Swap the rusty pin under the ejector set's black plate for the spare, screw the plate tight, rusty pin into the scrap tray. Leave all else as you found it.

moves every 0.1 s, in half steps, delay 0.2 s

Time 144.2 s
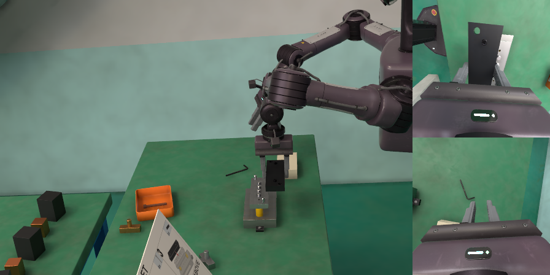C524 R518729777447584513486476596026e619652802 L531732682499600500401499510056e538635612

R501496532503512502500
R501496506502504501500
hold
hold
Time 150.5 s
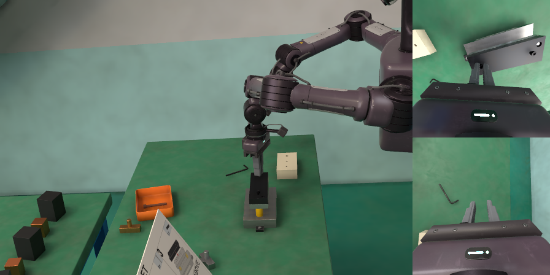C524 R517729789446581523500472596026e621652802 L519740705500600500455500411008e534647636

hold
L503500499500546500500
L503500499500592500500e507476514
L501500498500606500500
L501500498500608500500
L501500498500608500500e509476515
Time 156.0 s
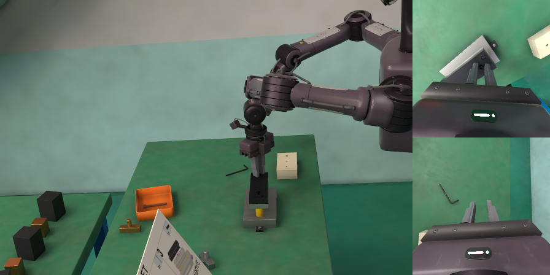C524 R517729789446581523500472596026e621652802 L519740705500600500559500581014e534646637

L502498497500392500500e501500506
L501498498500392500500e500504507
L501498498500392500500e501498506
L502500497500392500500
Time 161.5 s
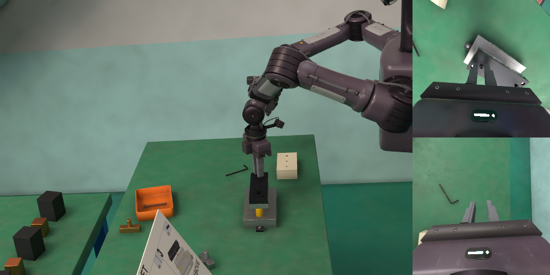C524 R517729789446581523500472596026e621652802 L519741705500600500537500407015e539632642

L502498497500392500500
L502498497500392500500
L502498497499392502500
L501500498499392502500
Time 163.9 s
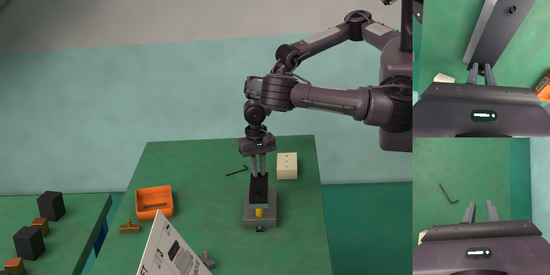C524 R517729789446581523500472596026e621652802 L519741705500600500404500473015e534646637

hold
hold
hold
hold
L501498498500508500500
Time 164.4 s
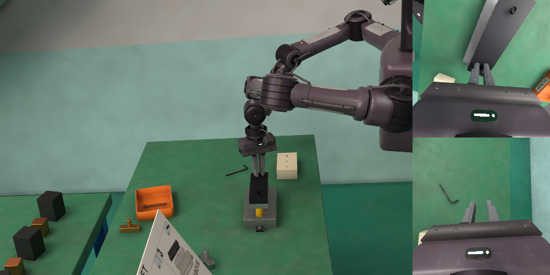C524 R517729789446581523500472596026e621652802 L519741705500600499404500473009e534646637

L501498498500548500500
L501498498502588501500e507478512
L501498498502604501500
L499498497500608500500
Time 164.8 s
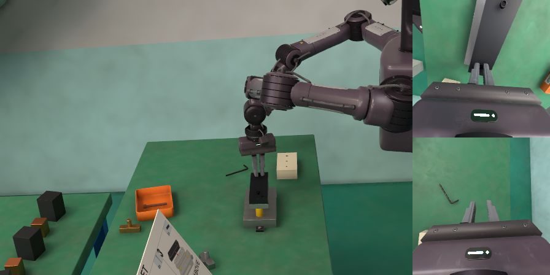C524 R517729789446581523500472596026e620652802 L519741705500600499400500498009e534646637

L499498497500608500500e511472517
L499498497502608501500
L499498497502608501500
L499498497502608501500
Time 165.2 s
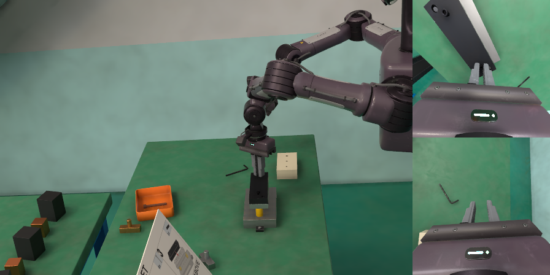C524 R517729789446581523500472596026e620652802 L519741705500600500432501573009e536639639

L499498497501606503500e508486513
L499498497501608503500e502500508
L499498497500608500500e500502504
L499498497500608500500e501500506
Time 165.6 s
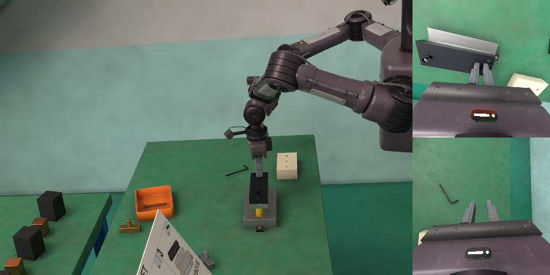C524 R517729789446581523500472596026e620652802 L519741705500600500508500600009e538634641

L501498498502608501500e498508503
L500498500502606501500e500504504
L500498500500608500500e501502506
L501498498500608500500e498508503
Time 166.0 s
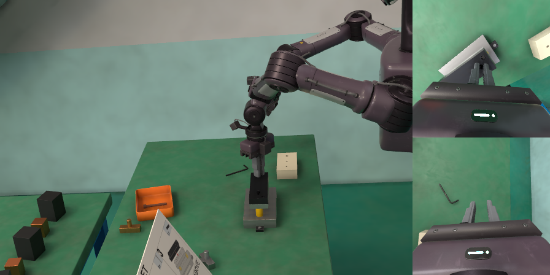C524 R517729789446581523500472596026e620652802 L519741705500600500579500561009e538634641

L501498498500608500500
L501498498501608498500e501500506
L501498498500608500500e496510500
L501498498502608501500e498506503
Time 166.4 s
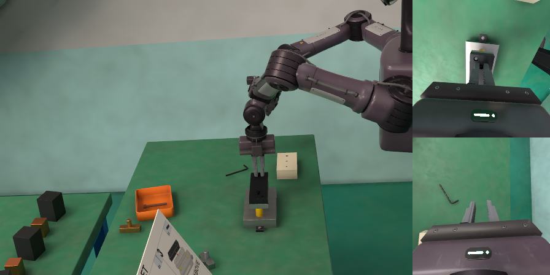C524 R517729789446581523500472596026e620652802 L519741705500600500598500482009e539633642

L501498498501608498500e501500506
L501498498500600500510
L501498498500562500506
L501498498500522500500
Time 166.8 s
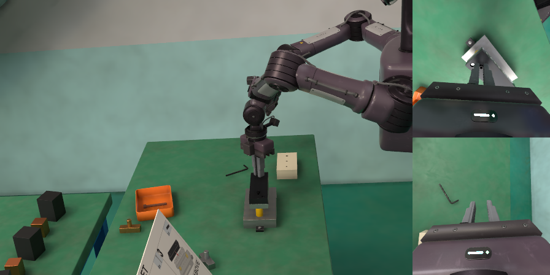C524 R517729789446581523500472596026e620652802 L519741705501600500553500415009e538634642

hold
hold
hold
hold
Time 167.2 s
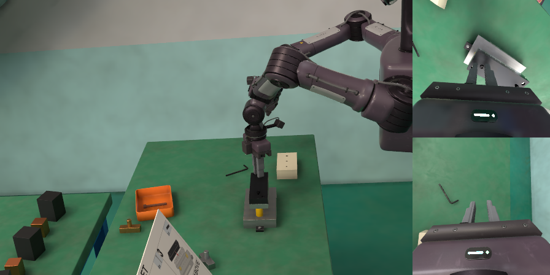C524 R517729789446581523500472596026e621652802 L519741705500600500536500407014e539632643

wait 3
L501500498500454500500
L502500497500406500500
L500500496502392501500
L499498497502392501500
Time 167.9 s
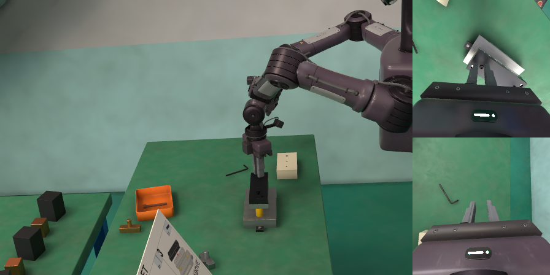C524 R517729789446581523500472596026e621652802 L519741705500600500550499413015e539633642

L502498497500392500500
L502498497500392500500
L501500498500392500500
L501500498500392500500
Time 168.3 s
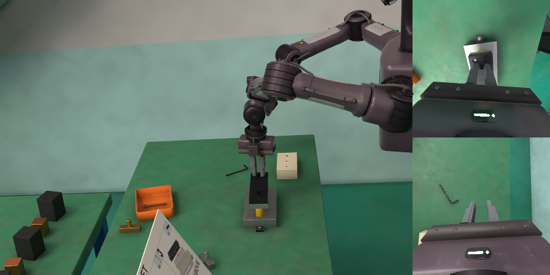C524 R517729789446581523500472596026e621652802 L519741705500600500598500479015e536640639

L502498497500392500500
L502498497500394500500e498512503
L502500497500392500500e501498506
L504498498500392500500e502496508
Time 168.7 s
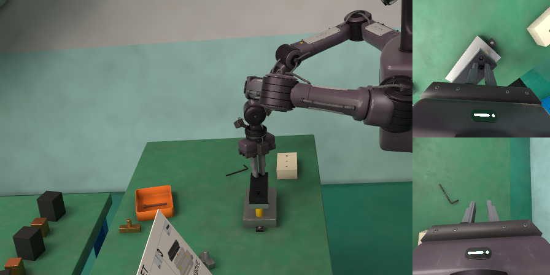C524 R517729789446581523500472596026e621652802 L519741705500600500581500559015e534647636

L502498497500394500500e500504507
L501498498500392500500e500504507
L501500498500392500500e500506507
L501500498500392500500e501500506
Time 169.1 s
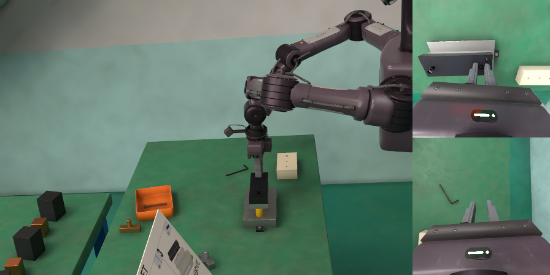C524 R517729789446581523500472596026e621652802 L519741705500600500511500599015e534646636

L502500497500392500500e501500506
L502498497500392500500e501498506
L502498497500392500500e500504504
L502498497500392500500e500504507
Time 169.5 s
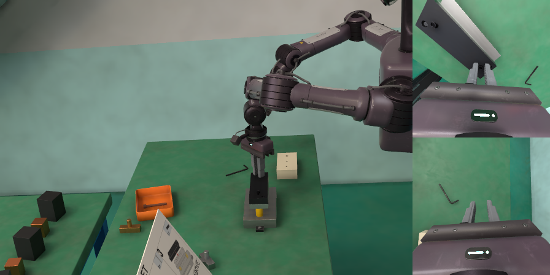C524 R517729789446581523500472596026e621652802 L519741705500600500433500575015e534646637

L500500496500392500500e502498508
L501498498500400500500e501498506
L502498497500438500500
L502498497500480500500
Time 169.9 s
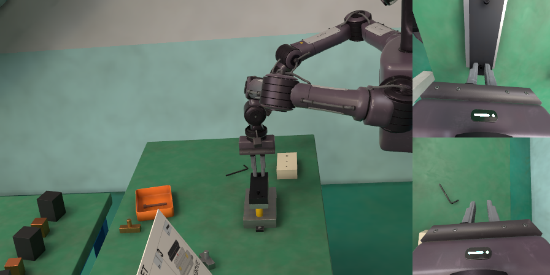C524 R517729789446581523500472596026e621652802 L519741705500600500400500501015e534646637

hold
L501498498500500500485
hold
L502500497
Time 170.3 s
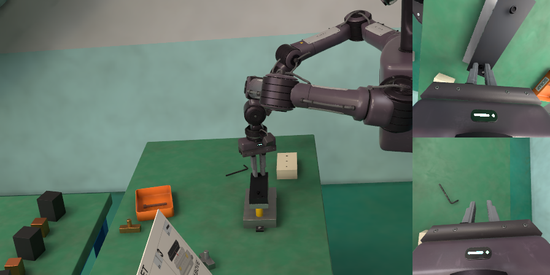C524 R517729789446581523500472596026e621652802 L519741705500600500404500473015e534646637

hold
hold
hold
L500500496500508500500
L500500496500546500500
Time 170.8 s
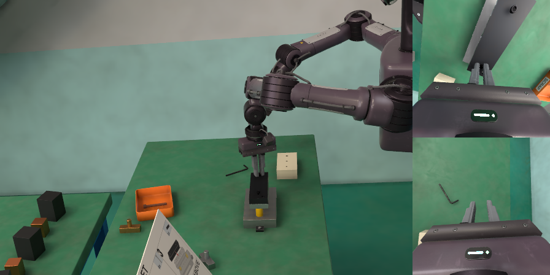C524 R517729789446581523500472596026e621652802 L519741705500600500404500473008e534646637

L500500496500588500500
L500500496500606500500e509474515
L499500497500608500500
L499500497501608503500
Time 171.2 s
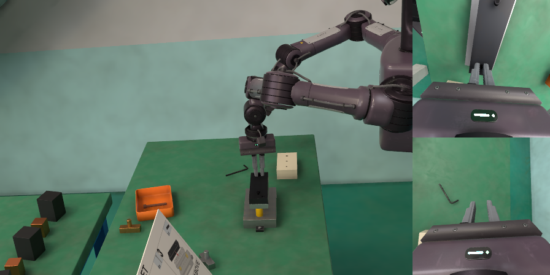C524 R517729789446581523500472596026e620652802 L519741705500600500400500508008e534644637

L499500497501608503500e511472517
L499500497500608500500
L499500497500608500500
L499500497502608501500e507490512
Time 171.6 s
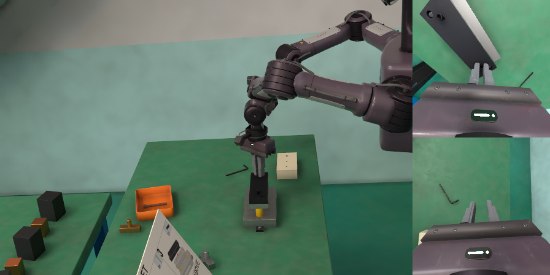C524 R517729789446581523500472596026e620652802 L519741705500600500439500579008e537638640

L499500497502610501500e501500506
L498500499502608501500e500504504
L498500499502608501500e500504504
L498500499502608501500e500504504
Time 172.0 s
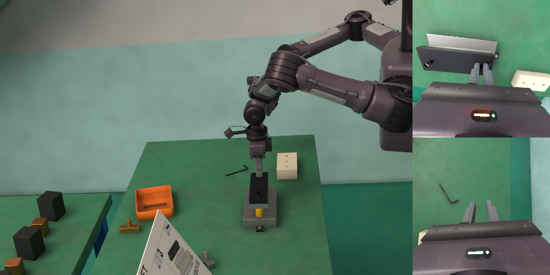C524 R517729789446581523500472596026e620652802 L519741705500600500529500596008e538634641

L498500499502608501500e500504504
L498500499502608501500e500504504
L500500500502608501500e500504504
L500500500500608500500e500504504
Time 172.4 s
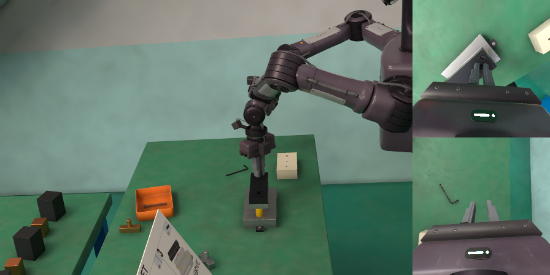C524 R517729789446581523500472596026e620652802 L519741705500600500585500552008e538634641

L500500500500608500500e500504504
L500500500502608501500e499504502
L500500500502608501500e500504504
L500500500500608500500e500504504
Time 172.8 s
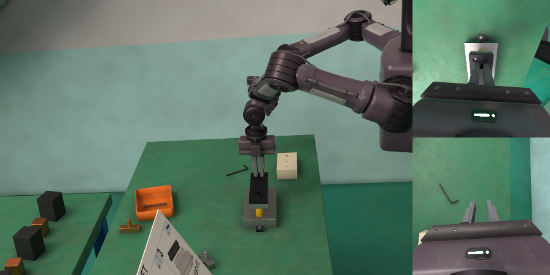C524 R517729789446581523500472596026e620652802 L519741705500600500596500472008e538634642

L503500499500600500510
L503500499500562500507
hold
hold
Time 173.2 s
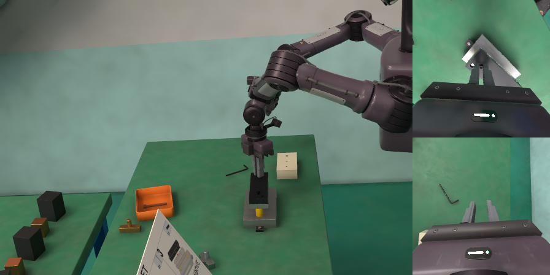C524 R517729789446581523500472596026e620652802 L519741705500600500545500411008e539633642

hold
hold
hold
hold
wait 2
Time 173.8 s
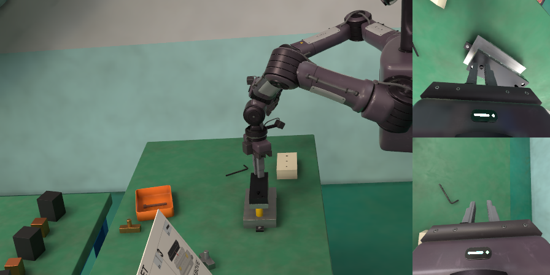C524 R517729789446581523500472596026e621652802 L519741705500600500537500407015e539633643

L499496497
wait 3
L501500498500454500500
L501500498500408500500
L502500497500394500500
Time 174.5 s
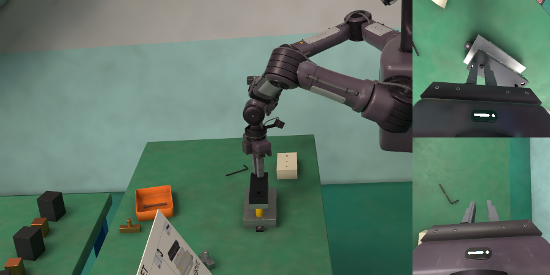C524 R517729789446581523500472596026e621652802 L519741705500600500537500407015e539632643

L502498497502392501500
L502498497502392501500
L502500497500392500500
L501500498500392500500
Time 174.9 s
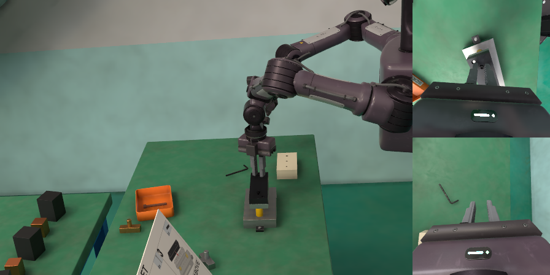C524 R517729789446581523500472596026e621652802 L519741705500600500591500459015e536639639

L501498498500392500500
L502498497500392500500
L502500497500392500500e499508502
L502500497502392501500e501498506
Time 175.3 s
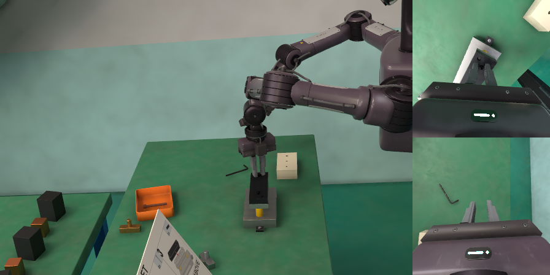C524 R517729789446581523500472596026e621652802 L519741705500600500591500541015e534646637

L501498498502392501500e501498506
L502498497500392500500e500502507
L502498497500392500500e501502510
L501500498500392500500e500504507
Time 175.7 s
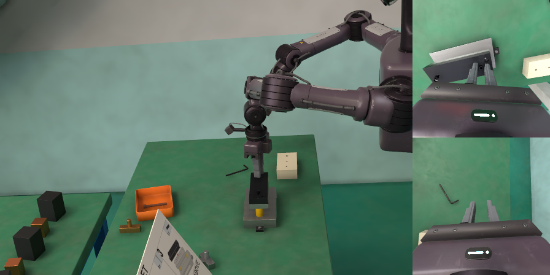C524 R517729789446581523500472596026e621652802 L519741705500600500531500595015e534646636

L501500498500392500500e501500506
L502498497500392500500e502498508
L502498497500392500500e500504507
L502498497500392500500e500504504
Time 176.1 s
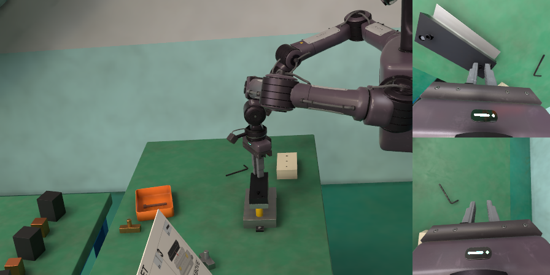C524 R517729789446581523500472596026e621652802 L519741705500600500450500587015e534646637

L502500497500392500500e500504504
L502500497500392500500e501500506
L501498498500400500500
L501498498500440500500e500506504
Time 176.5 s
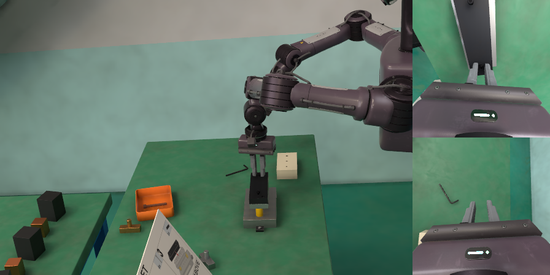C524 R517729789446581523500472596026e621652802 L519741705500600500402500521015e534646637

L502498497500480500500
L502498497
L502500497500500500485
hold
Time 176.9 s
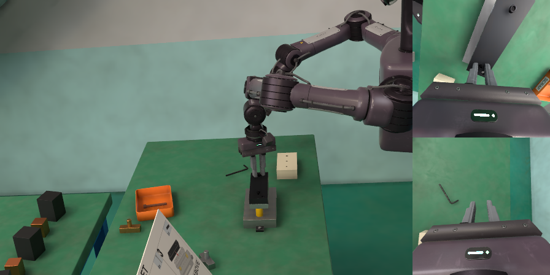C524 R517729789446581523500472596026e621652802 L519741705500600499404500473015e534646637

L501498498
hold
hold
hold
L499498497502508501500
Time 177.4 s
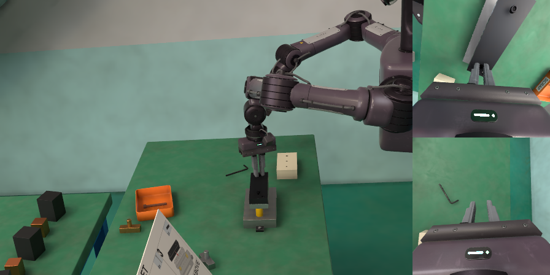C524 R517729789446581523500472596026e621652802 L519741705500600499404500473009e534647637

L499498497502546501500
L499498497500588500500
L499498497500606500500e509472515
L499498497500608500500
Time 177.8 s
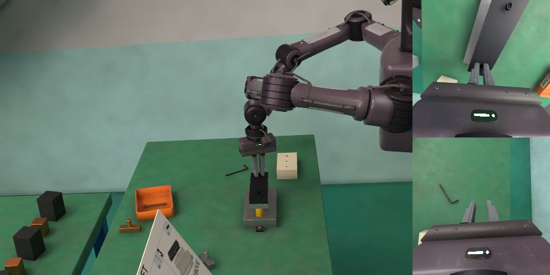C524 R517729789446581523500472596026e621652802 L519741705500600500401500488009e534646637

L499498497500608500500
L499498497502608501500
L499498497502610501500e514470516
L498498499502610501500
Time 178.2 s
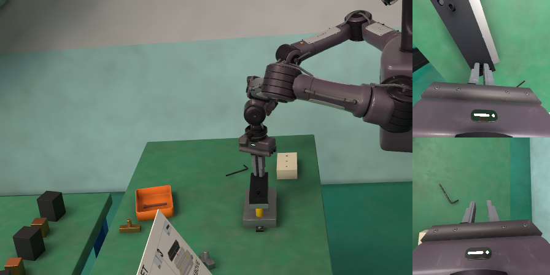C524 R517729789446581523500472596026e620652802 L519741705500600500423501564009e536640639

L497498498501610503500e507486512
L498498499501610503500
L498498499502608501500e501498506
L498498499502608501500e496510500
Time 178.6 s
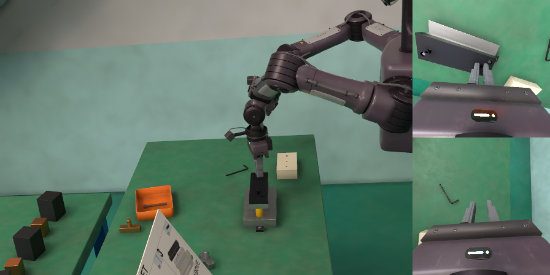C524 R517729789446581523500472596026e620652802 L519741705500600500508500600009e539634642

L498498499502610501500e499504502
L498498499502610501500e501502506
L497498501502608501500e498508503
L499498502502610501500e497508501
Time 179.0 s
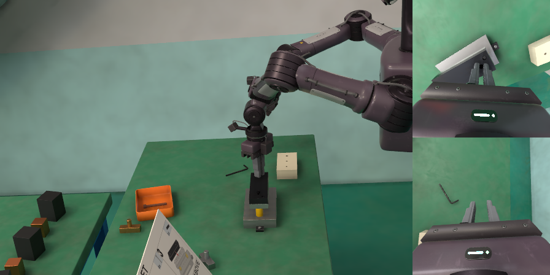C524 R517729789446581523500472596026e620652802 L519741705500600500579500561009e538634642

L500498500502610501500e501500506
L500498500502610501500e500502504
L500498500500610500500e498508503
L500498500500608500500
